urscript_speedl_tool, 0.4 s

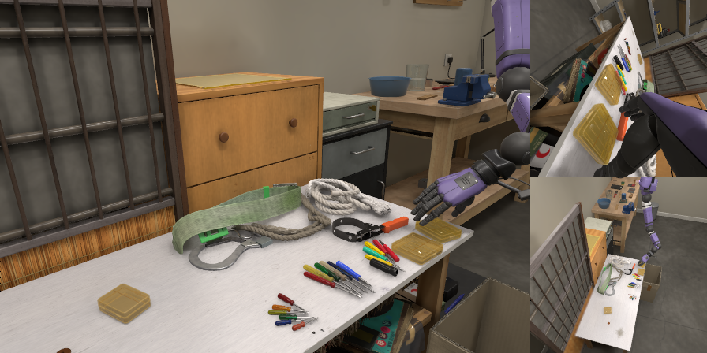R 424 427 860, -21 87 45, -92 -2 -39, 93, tips 15 -10 122, 22 103 119, 4 105 123, -13 105 119, -28 102 98. Base. Camera 473, -1 34 94, 100 3 0

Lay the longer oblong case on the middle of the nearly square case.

speedl(in_tool([0.005, 0.002, 0.013, 0.00, 0.00, 0.00]), a=5)
rq_move(0)
set_thumb([0.000, 0.000, 0.000])
set_index([0.000, 0.000, 0.000])
set_middle([0.000, 0.000, 0.000])
set_ring([0.000, 0.000, 0.000])
set_little([0.000, 0.000, 0.000])
set_base([0.000, 0.000, 0.000])
